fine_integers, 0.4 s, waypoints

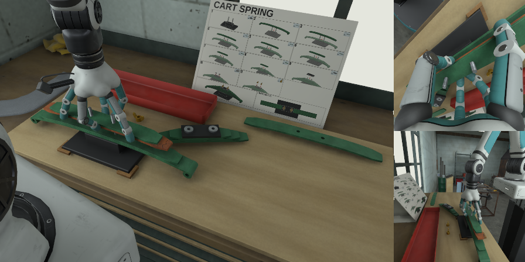R 410 228 105, 0 0 -100, 99 14 0, 32, tips 0 -29 146, 94 -31 143, 11 19 145, -11 19 145, -94 -31 143. Base. Camera 62 -237 546, 65 38 -66, 52 -85 2
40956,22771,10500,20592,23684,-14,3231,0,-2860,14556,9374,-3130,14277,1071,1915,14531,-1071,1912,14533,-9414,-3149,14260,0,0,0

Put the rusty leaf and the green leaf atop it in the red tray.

41820,22938,16526,20593,23689,-20,1767,0,-360,13156,9003,-2953,14462,471,-86,13431,-471,-188,13433,-8969,-2944,14478,-2,-11,-2
